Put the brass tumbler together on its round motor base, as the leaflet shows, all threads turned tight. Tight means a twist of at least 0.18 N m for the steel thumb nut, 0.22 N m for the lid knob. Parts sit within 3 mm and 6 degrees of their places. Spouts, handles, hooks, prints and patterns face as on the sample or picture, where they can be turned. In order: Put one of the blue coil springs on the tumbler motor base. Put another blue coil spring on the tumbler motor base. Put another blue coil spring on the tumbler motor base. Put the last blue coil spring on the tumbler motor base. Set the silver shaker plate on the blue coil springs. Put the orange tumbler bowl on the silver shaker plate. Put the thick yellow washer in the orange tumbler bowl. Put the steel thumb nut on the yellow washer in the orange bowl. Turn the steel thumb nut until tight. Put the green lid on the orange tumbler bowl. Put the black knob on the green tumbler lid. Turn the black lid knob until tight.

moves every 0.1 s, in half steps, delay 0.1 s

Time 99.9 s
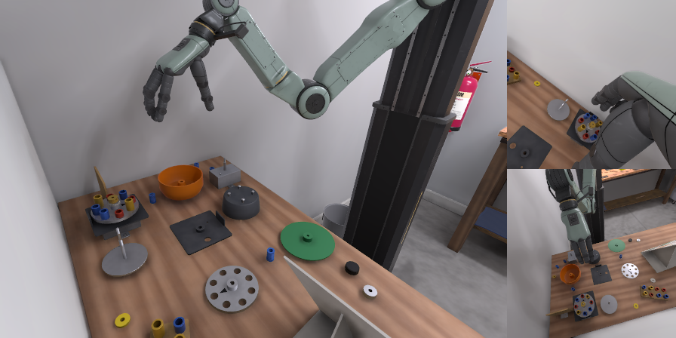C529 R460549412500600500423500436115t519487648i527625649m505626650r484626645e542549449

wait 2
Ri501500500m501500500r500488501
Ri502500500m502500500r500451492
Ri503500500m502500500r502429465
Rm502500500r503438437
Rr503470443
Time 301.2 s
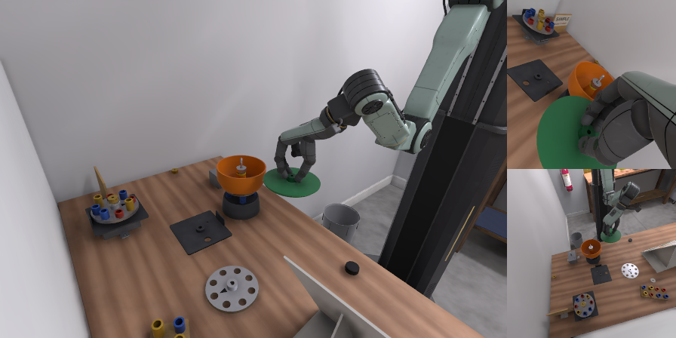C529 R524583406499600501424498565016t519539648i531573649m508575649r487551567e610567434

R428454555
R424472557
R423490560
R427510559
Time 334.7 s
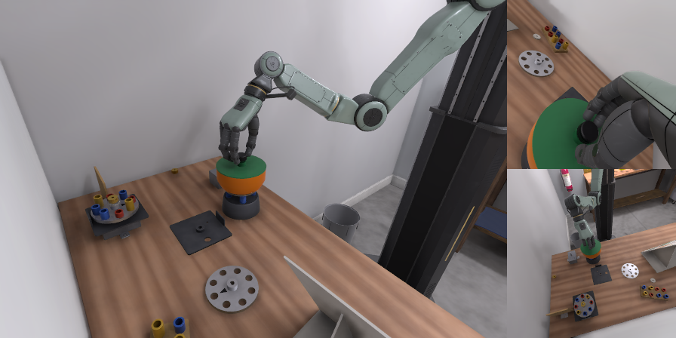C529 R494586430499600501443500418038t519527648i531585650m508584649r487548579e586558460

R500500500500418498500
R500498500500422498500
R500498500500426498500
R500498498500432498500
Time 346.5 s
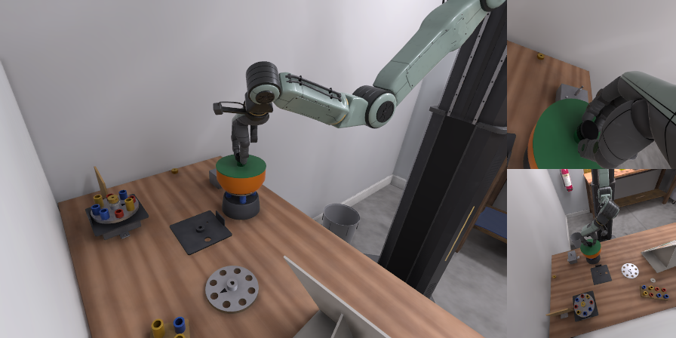C529 R494587429499600500482500598023t518535648i531579650m508576649r487551567e582549433

Rt505527491i498483495m500490496r500501500
Rt504522494i498486496m500493498
Rt503515496i499490497m500495498
Rt501505499i499497499m500498499r500499500
R500500500500498498500t500500499i499500500m500500499
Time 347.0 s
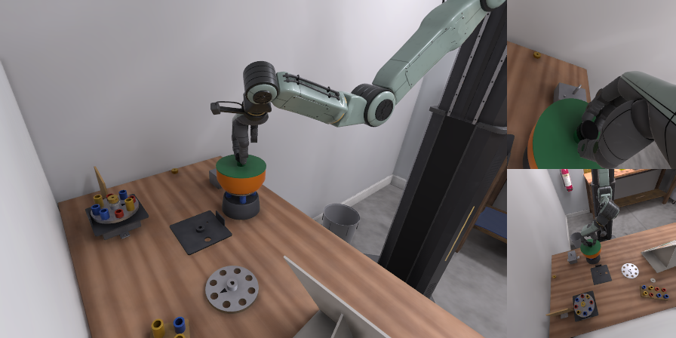C529 R494587429500600500484500599024t519534648i531579650m508577649r487552567e581548433

Ri499501500
R498500500500494500500t500500499i500501500m500501500
R500498500500484500500i500501500
R500498500500468500500t500498500i500503500m500503500
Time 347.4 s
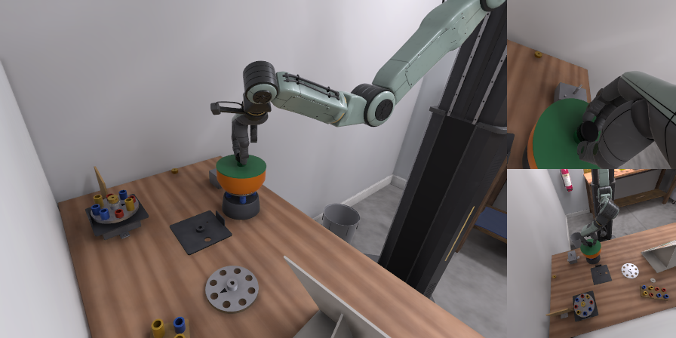C529 R494587429500600500481500598028t518532648i531581650m507578649r487551567e581548433

R500500500500444500500t501495501i500505500m500506500r500499504
R500502502500426500500t501494501m501507500r500497507
R502500502500420502500t501496501i500502500m501505501r500497508
R502500502498420502500t500499500m501501500r500499507
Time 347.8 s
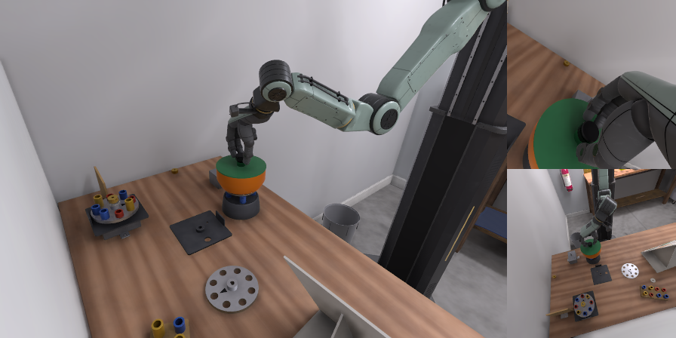C529 R494587429501600500445500583037t519528648i531585650m508583649r487549570e589556438

R500502502498422500500i500499500r500500506
R500502502500424500500t500501500m500499500
R500500502500424500500
R500500502498426500500
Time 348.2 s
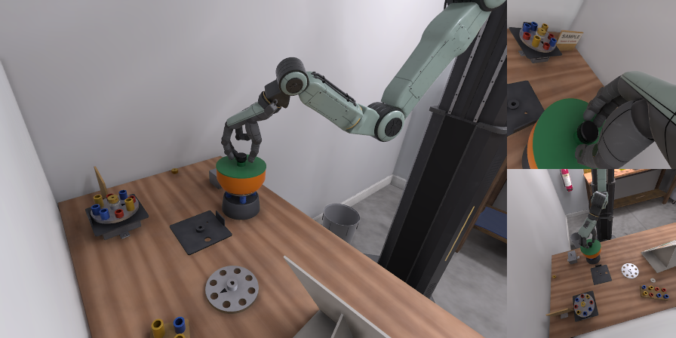C529 R494587430501600501405500530038t519527649i531585650m508585650r487548579e600565448

R498500502498428500500
R498502500498428500500
R498500500498426498500
R498500500498426498500
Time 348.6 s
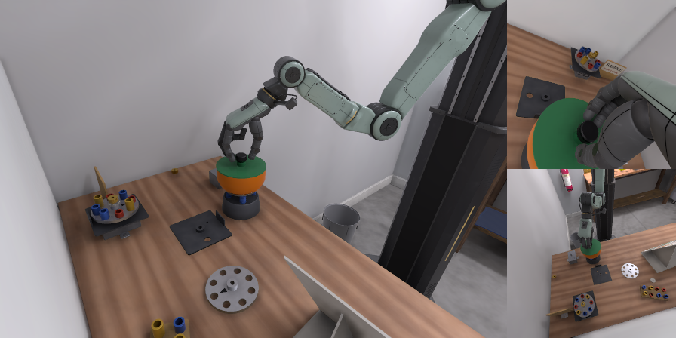C529 R494587430500600501402500481038t519527649i531585650m508585650r487548579e600566453

R500500500498426498500
R500500502498424498500
R498500502498422498500
R498500500498422498500
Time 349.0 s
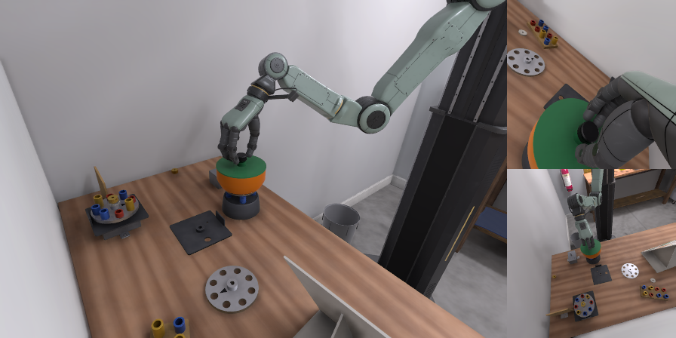C529 R494586430500600501428500430038t519527649i531585650m508585650r487548579e592561459

R498500500498422498500
R500500500500422498500
R500500500500424498500
R500498498500434498500
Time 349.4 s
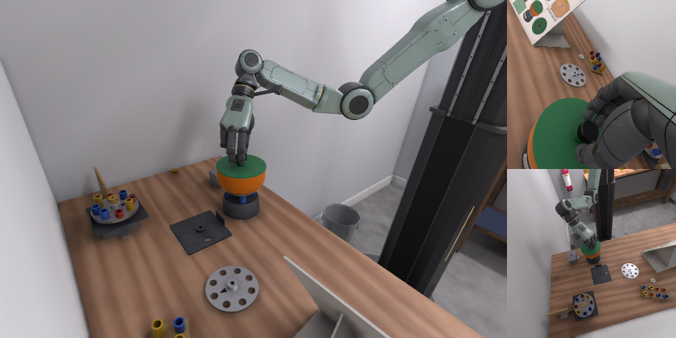C529 R494587430499600500481500402038t519527649i531585650m508585650r487548579e578551461

R500498498500446498500
R500498500500462500500
R500498500500476500500
hold
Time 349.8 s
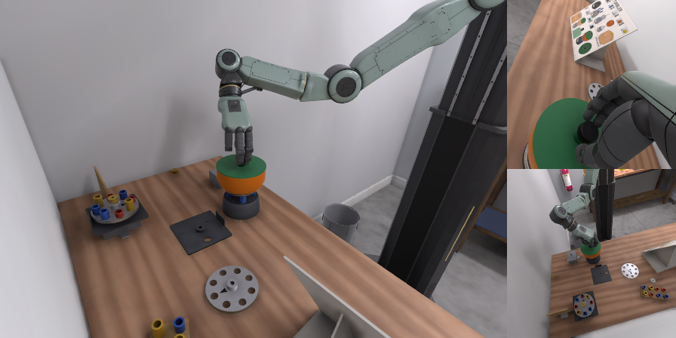C529 R493587430500600500523500403038t519527649i531585650m508585650r487548579e567539460

R502500500500498500500
hold
hold
Rt500503500i500497500m500498500
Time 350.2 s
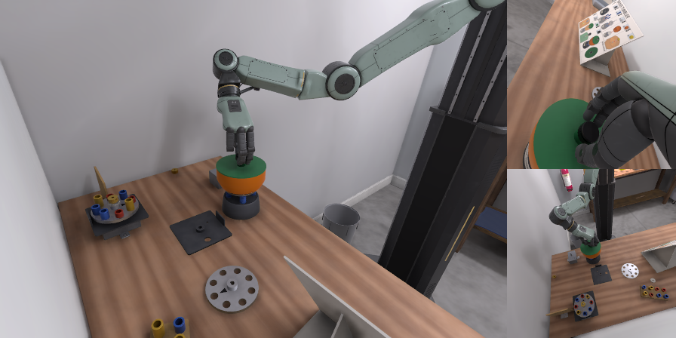C529 R494587430500600500528500404038t519527649i531585650m508585650r487548579e566537460

Rt500505500i500495500m500495500
R500500500500502500500t500505500i500494500
Rt500505500i500494500m500495500
R500500500500502500500t500505500i500497500m500495500
R500500500500504500500t500501500m500499500
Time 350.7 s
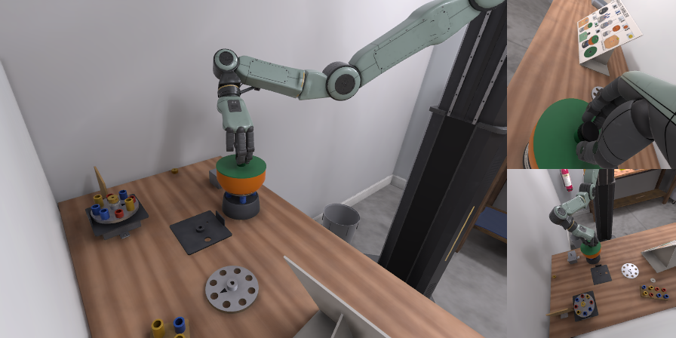C529 R494587430500600500527500404028t519532649i531579650m508580650r487548579e566538460

R500500500500514500500t501512497i499493498m499495498r500500499
R500500500500530500500t503524492i498488496m499490495r500500497
R500500502500550500500i498488496r500500496
R500500502500564500500t503524493i498487496m500489496
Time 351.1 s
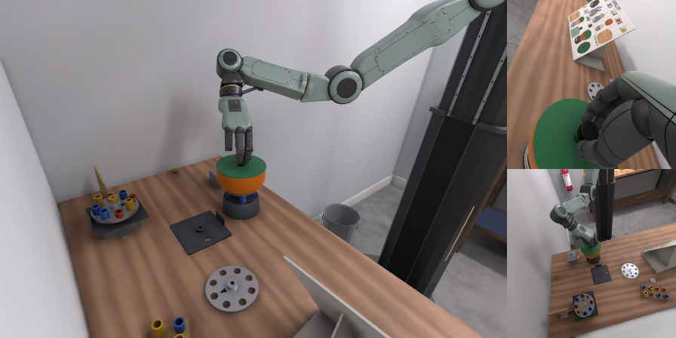C529 R494587430500600500515500401025t519534649i531578650m508578650r487548578e569542461

R500500500500574500500t502524492i498486496m500489496r500500497
R502500500500580500500t502527491i498484495m500487495r500500497
R502500500500580502500t503532488i497482494m499485494r500500497
R502500500500578502500r500501497
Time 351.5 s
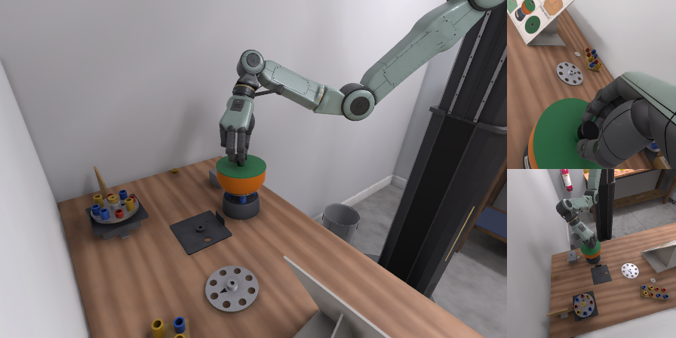C529 R494587430501600500453500412024t520535648i532578650m508578649r487548573e587558460

R502500500500576500500r500501497
R500500500500574500500r500501497
R500500500502574500500
R500500500502572500500r500501498
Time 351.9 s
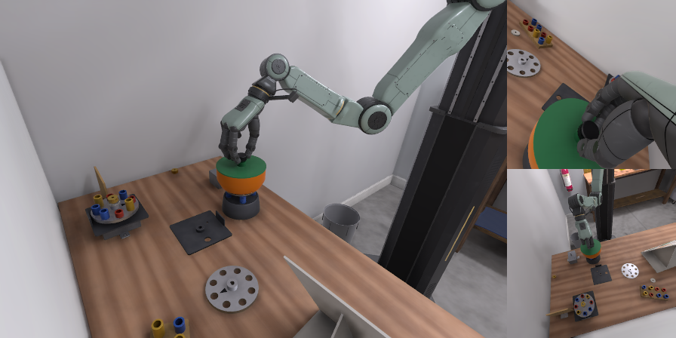C529 R494587430500600500416500446024t520535648i531578650m507577649r487549570e595563457

R500500500500572500500
R500500500500574500500
R500500500502572500500r500502499
R500500500502572500500
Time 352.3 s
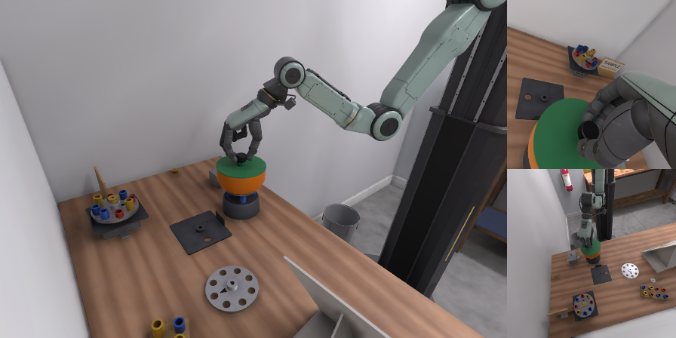C529 R494587430500600499400500507023t520535648i531578650m507577649r487550568e600566450

R500500500502574500500
R500500500502576500500
R500500500502580500500
R500500500500582500500t502531488
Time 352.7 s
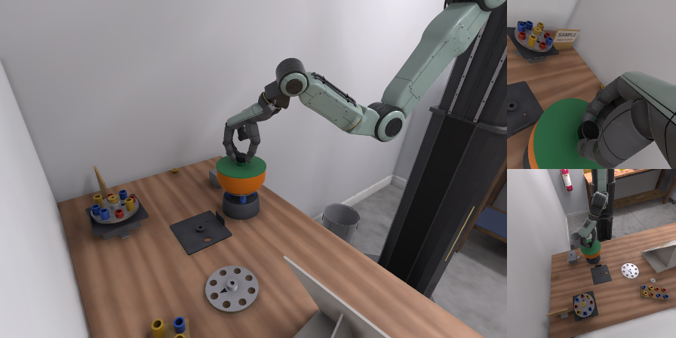C529 R494587429500600500420500560023t520535648i531578650m507577649r487552567e595561442

R500500500500580500500
R500500500502572498500
R500498500502558498500
R500498500500542500500
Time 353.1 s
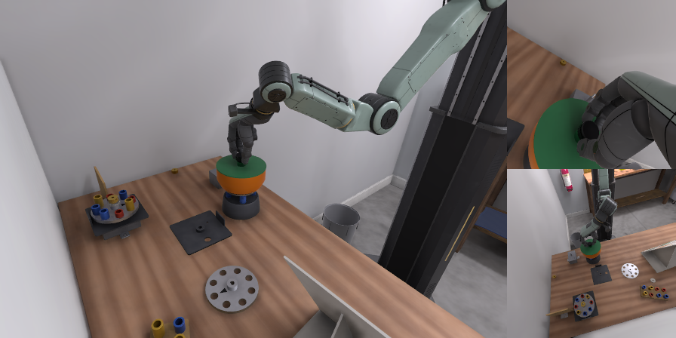C529 R494587429500600500466500594023t520535648i531578650m507577649r487552567e584551434

R500498502500528500500
R500498502500514498500
hold
hold
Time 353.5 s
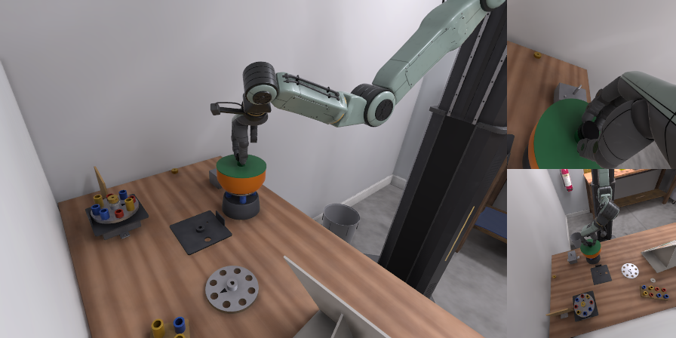C529 R494587429500600500484500599023t519535648i531578650m507577649r487552567e580547433

Rt501525492i498485496m500488496
Rt500510498i499494499m500495499
R500500500500498500500t500499500i500501500m500501500
R500500500500496500500
R502500500500484500500
R502500502500470500500t500500499i500501500m500501500
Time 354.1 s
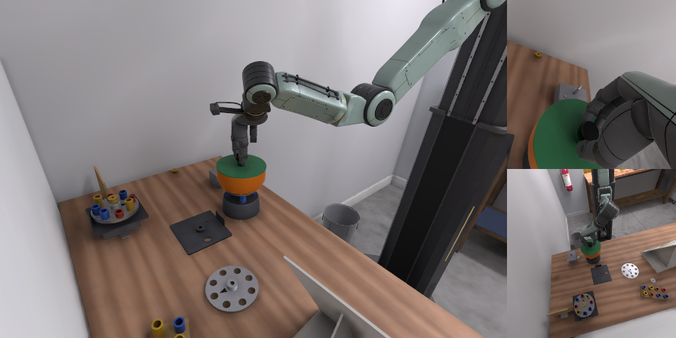C529 R494587429501600500482500598027t520532649i531579650m507579650r487552567e581548433

R500500502498448500500t500498500i500503500m500503500
R500500502498430500500t500495500i500506500m500507500r500499503
R502500502500422502500t500494500i500504500r500499506
R502500502500418502500t500496500m501503500r500499506
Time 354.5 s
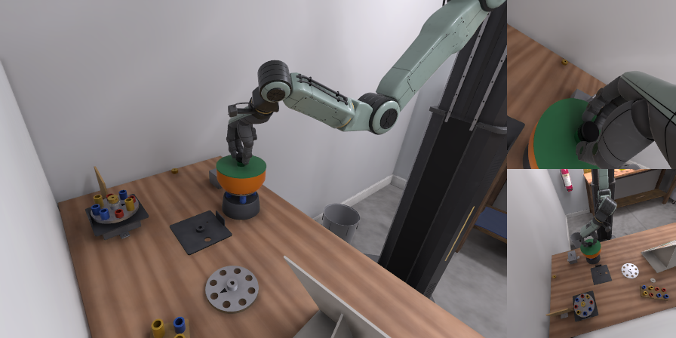C529 R494587429501600500447501585033t520530648i531582650m507582649r487552568e589556437

R500500502500418500500t500499500i499500500r500499507
R498500500498422500500r500499506
R498500500498424500500r500498505
R500500502498426500500
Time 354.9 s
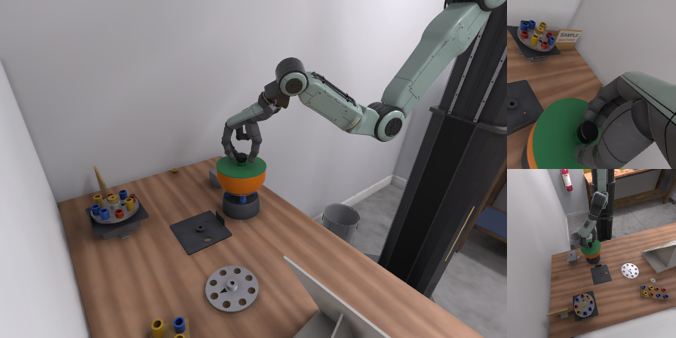C529 R494587430501600500405501532039t520527648i531585650m508585649r487550577e599565448

R500500502498428500500
R498500502498428500500r500500501
R498500500498428500500
R498500500498426500500
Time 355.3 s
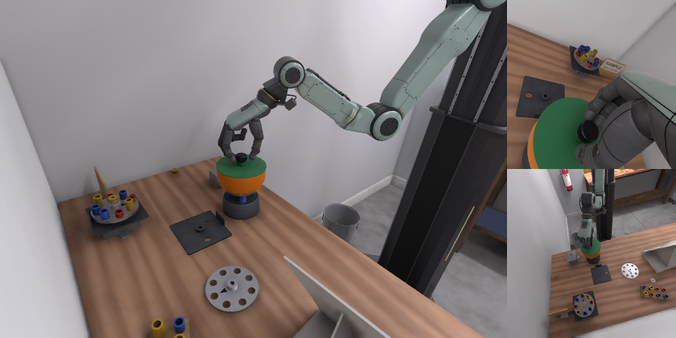C529 R494587430501600501401501483038t520527648i530585650m508585649r487549579e600566453

R498500500498424500500
R498500502498424498500
R498500500498422498500
R498498500498422498500
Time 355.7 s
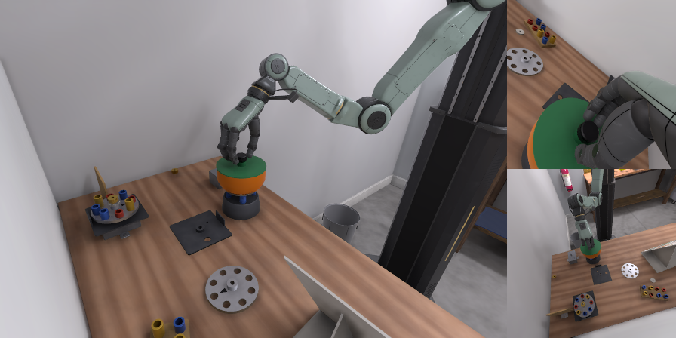C529 R494587430500600501432501426038t520527648i530585650m508585649r487549580e589560460

R498498500498420498500
R498500500500420498500
R498498500500430498500
R500498500498442498500
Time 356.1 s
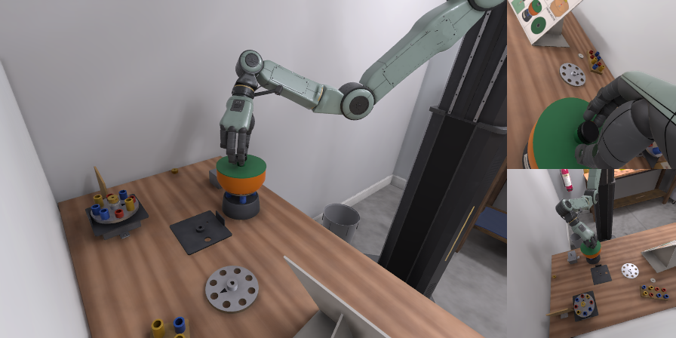C529 R494587430500600501480500402038t520527648i530585650m508585649r487549580e578551461

R500498500500458500500
R500498500500474500500
R502498500500488500500
hold
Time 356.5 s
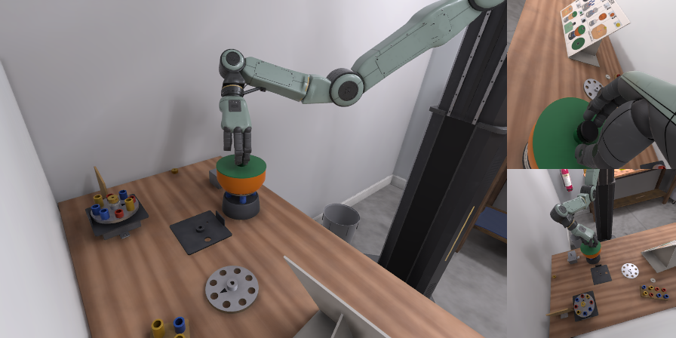C529 R493587430500600500514500401038t520527648i530585650m508585649r487549580e569542461

R500500500
hold
Rt500501500i500498500m500499500
Rt500504500i500495500m500496500
Ri500495500
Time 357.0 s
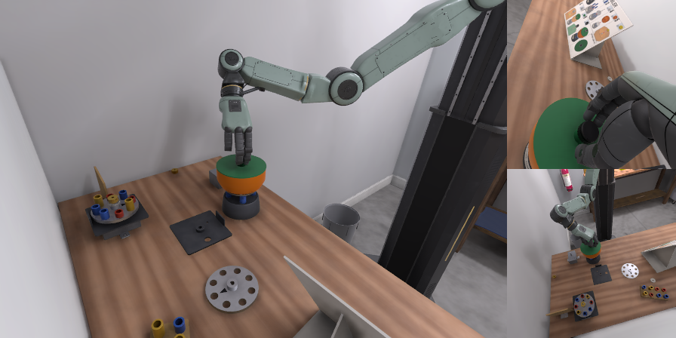C529 R494587430500600500515500401037t520527648i530584650m508584649r487549580e569542461

Rt500504500i500495500m500496500
R500500500500502500500t500503500i500499499m500496500
Rt500503500m500496500
R500500500500504500500t500503500m500496500
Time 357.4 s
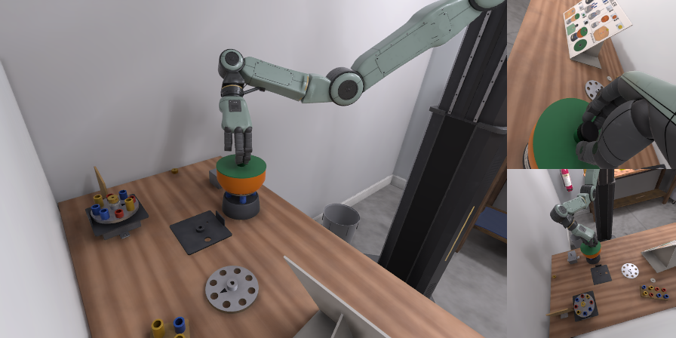C529 R494587430500600500514500401029t520532648i531580650m508579650r487549580e569542461

R500500500500514500500t500505499i500496499m500498499
R500500502500530500500t501516496i499490498m499493497r500500497
R502500502500552500500t502522493i499488497m499490495r500500496
R502500502500570500500t503524492i498487497m499489495
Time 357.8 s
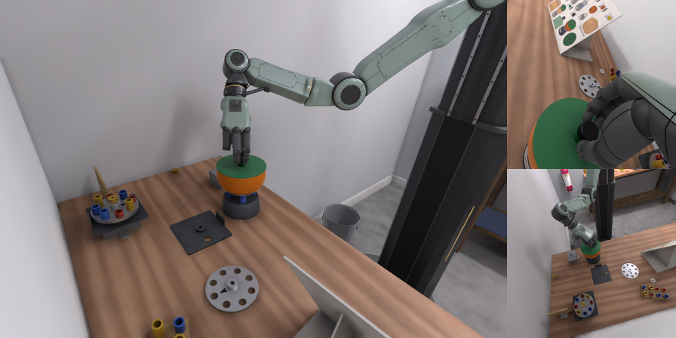C529 R494587430500600500497500400026t519534648i531579649m508578649r487549578e572545461

R502500500500578500500t504526491i498486496m500488495r500500497
R502500500500578500500t504528490i497484495m500487495r500500497
R502500500500578500500r500500497
R502500498500578502500r500500497
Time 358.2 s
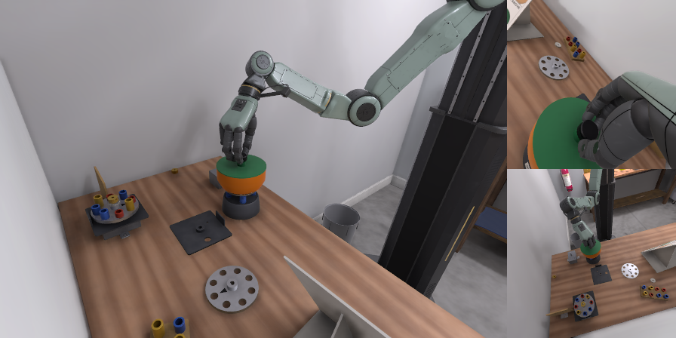C529 R494587430501600499435500424024t519535648i531579649m508577649r487549574e589560460

R502498498502574502500t505528490r500501497
R502498498502572500500
R502500498502572500500r500501497
R502500498502572502500
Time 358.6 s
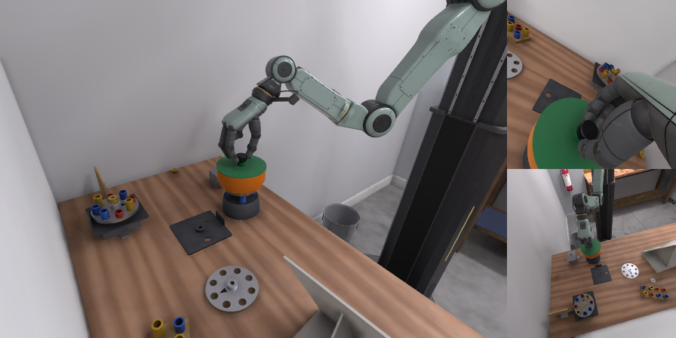C529 R494587430501600499407501464024t519535648i531579649m508577649r487550571e597564456

R502500498502572502500r500501497
R500498498502574500500
R499500496502574500500
R499500496502576500500
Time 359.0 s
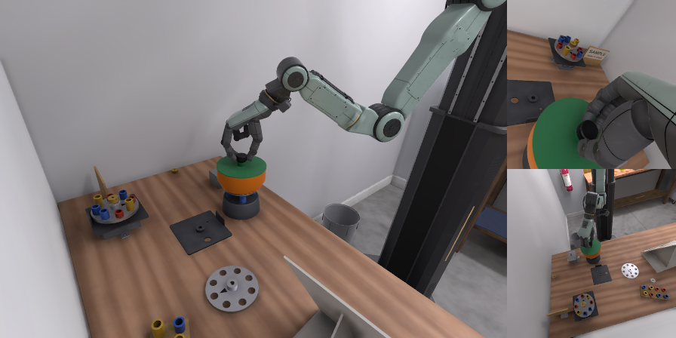C529 R494587430500600499402500520024t520535648i531579649m508577649r487551568e601566450

R500498498502578500500
R498498498502578498500
R497500496502580498500
R498500498502582498500
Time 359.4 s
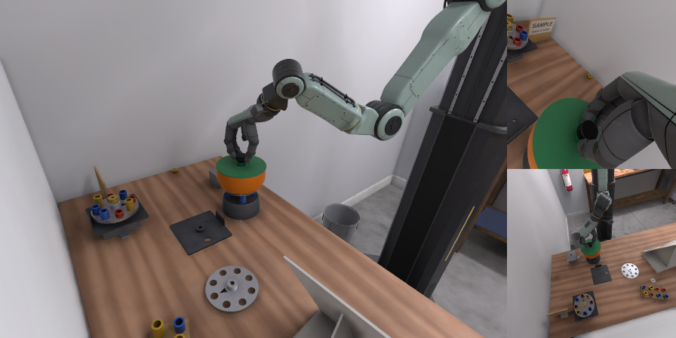C529 R494587430500600499430501572024t520535648i531579649m508576649r487551567e595561442

R500498498502572498500
R500498498502558498500
R498498498502544498500
R498498500502528498500
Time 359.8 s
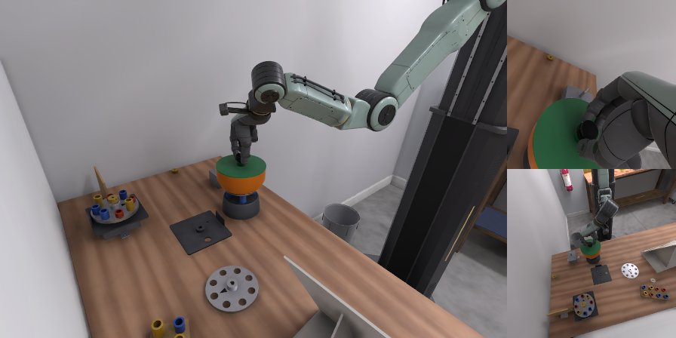C529 R494587429499600500474500597024t519535648i531579649m508577649r487551567e584552435

R500498500500514498500
hold
Rt504526491m500490496r499501500
Rt503519494i499488497m500493498
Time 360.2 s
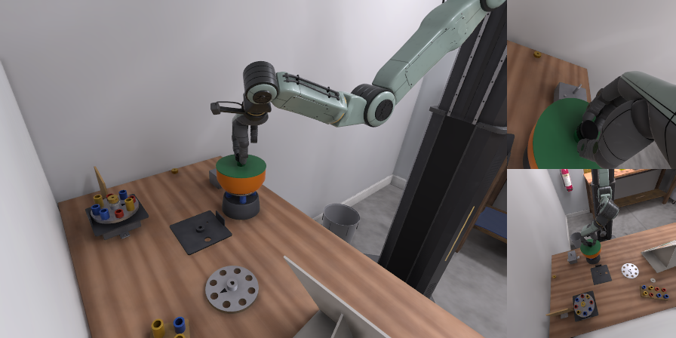C529 R494587429500600500484500599024t519535648i531579649m508577649r486551567e581548433

Rt502516496i499490498m500494498r500501500
Rt501506498i499496499m500498499r501500500
Rt499500500i499500500m500500499r501499500
R500500500500498500500t500500499i499501500
R500500500500496500500i500501500m500501500
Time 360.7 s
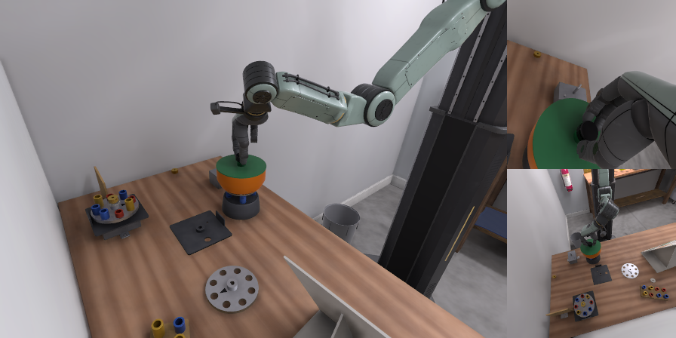C529 R494587429500600500483500599027t519532648i531580650m508578649r487551567e581548433

R500500500500486500500t501500500i500501500
R500498500500472500500t501499500i500503500m500503500
R500500500500450500500t500497500i500504500m500504500
R500502502500430500500t500497500m500504500
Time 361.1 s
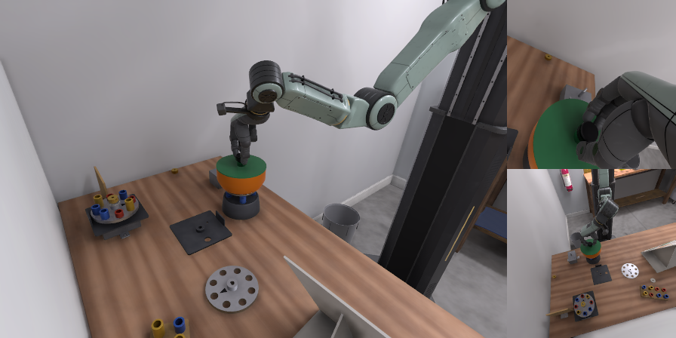C529 R494587429500600500461500592032t520531648i530583650m508581649r487551567e586553435

R503500504500420500500t500497500r500499503
R502500502500418500500i501500500r500499506
R500500502500420502500i500499500m500501501r500499506
R500500502498422502500t500499501m500501501r500499507
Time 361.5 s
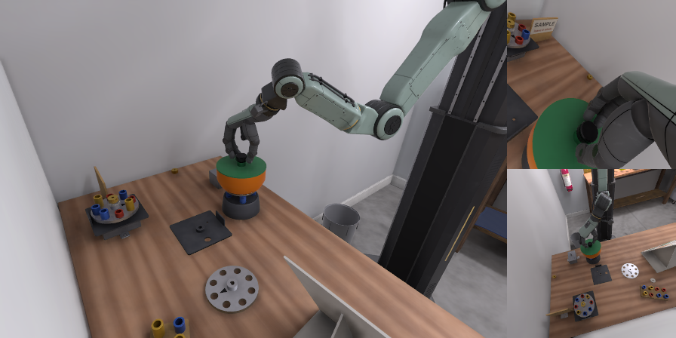C529 R494587430501600501415500552036t519528648i531584650m508583649r487550573e597563444

R500502502498424500500i499500500r500499506
R500502502498424500500i500501500m500501500r500499505
R500500502498426500500
R498500502498428500500
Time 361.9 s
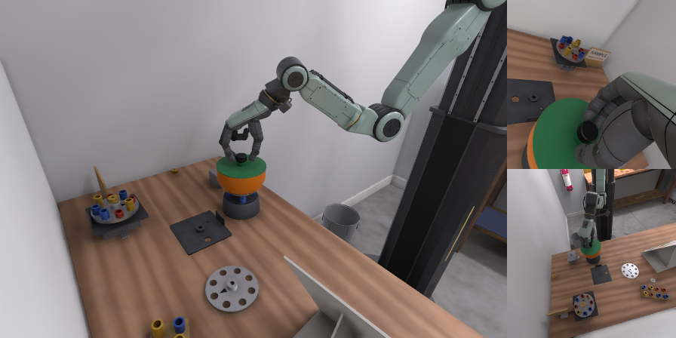C529 R494587430500600501400500503038t519527649i530585650m508584650r487548579e600566450

R498500500498428500500
R498500500498428498500r500500501
R498500500498426498500
R498500500498424498500
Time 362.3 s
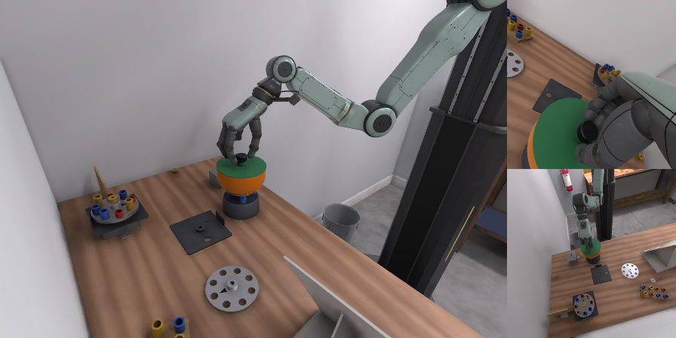C529 R494587430500600501413500450038t519527649i531585650m508585650r487548579e597564456

R498500500498422498500
R498500502500420498500
R498500500500422498500
R500500500498430498500
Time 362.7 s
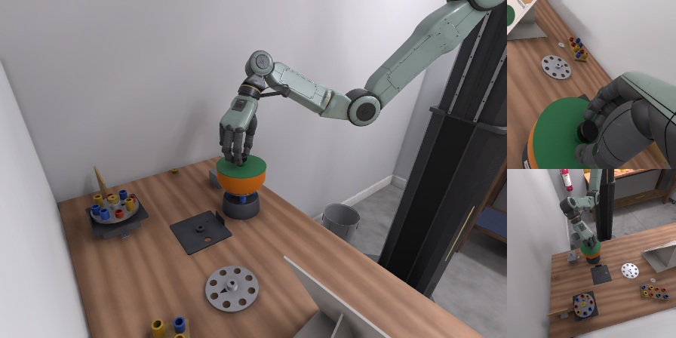C529 R494587430500600501457501410038t519527649i531585650m508585650r487548580e586557460

R500498500498442498500
R500498500500458498500
R500498500500474500500
R502500500500488500500
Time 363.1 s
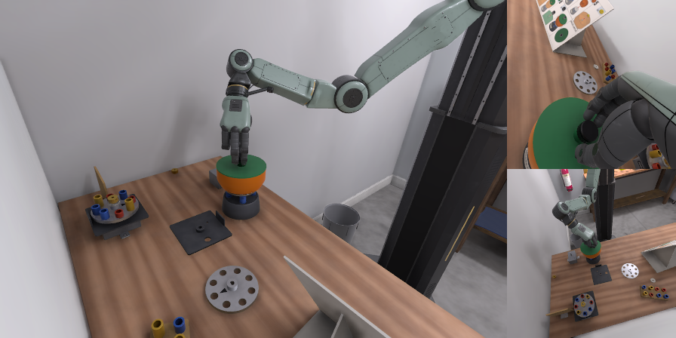C529 R494587430500600500496500400038t519527649i531585650m508585650r487548580e574547461

hold
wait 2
Rt500504500i500497500m500497500
Rt500506500i500495500m500495500
Rt500506500
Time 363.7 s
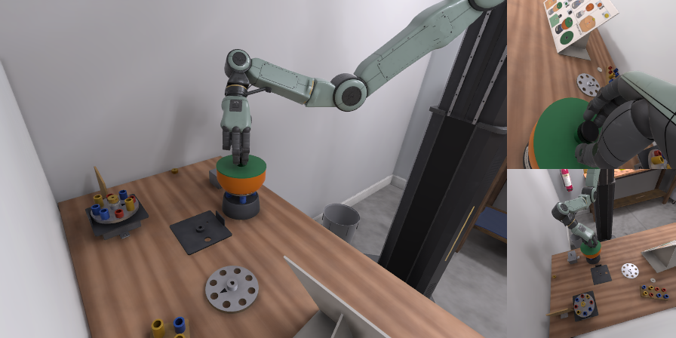C529 R494587430500600500499500400035t519529649i531584650m508584650r487548580e573546461

R500500500500502500500t500505500i500495500m500495500
Rt500505500i500499500m500495500
R500500500500504500500t500500499m500498500
R500500500500516500500t501512497i499494499m500495498r500500498
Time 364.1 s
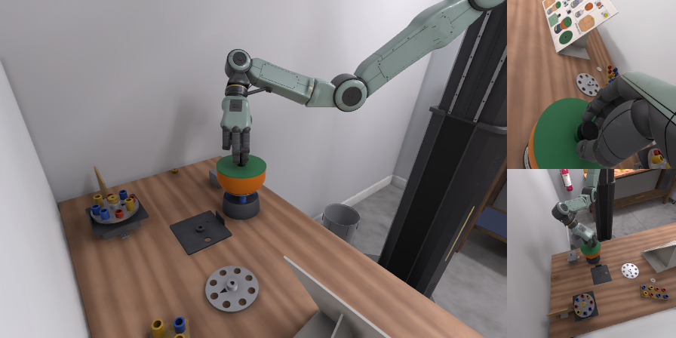C529 R494587430500600500497500400027t519533649i531581650m508579651r487548580e574547461

R500500500500530500500t502523493i498488497m500490496r500500496
R502500502500552500500t502524493m500490496
R502500500500572500500t503524493i498488497m500489496r500500496
R502500500500578500500t503525492i498486496m499488495r500500497
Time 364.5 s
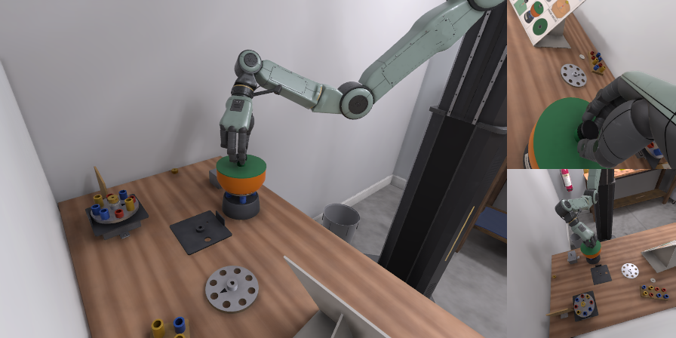C529 R494587430501600500459500409024t519535649i531579650m508578650r487548576e583555461

R502500500500578500500t504530489i498484495m499486494r500500497
R502500498500576502500t504532488i498483494m499485493r500500497
R502500498502574502500m500485494r500501497
R500498498502574500500r500501497
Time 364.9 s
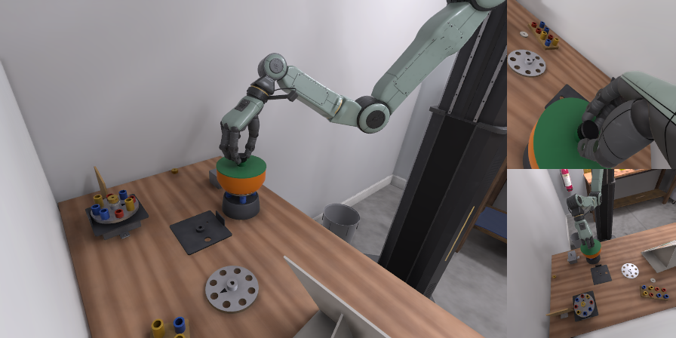C529 R494587430500600500419500441023t519536648i531579650m508578649r487549572e593562459

R500498498500574500500t505532488r500501497
R500498500500574500500
R500498500502574500500i497484495r499501498
R500498498502574500500
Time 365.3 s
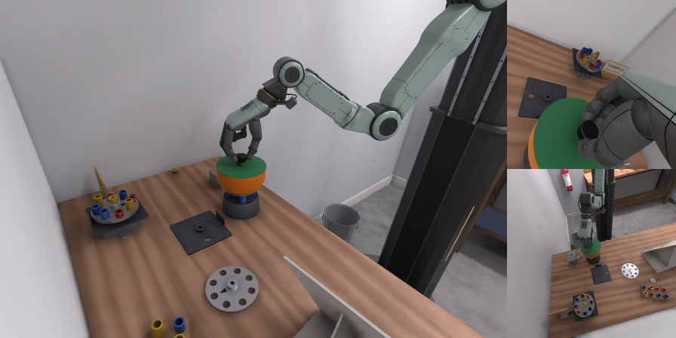C529 R494587430501600499400501494023t519536648i532579650m508578649r487550569e600566453

R500498498502574500500
R500498498502576500500t505532488r500501499
R500500498502578500500
R500500498502580500500
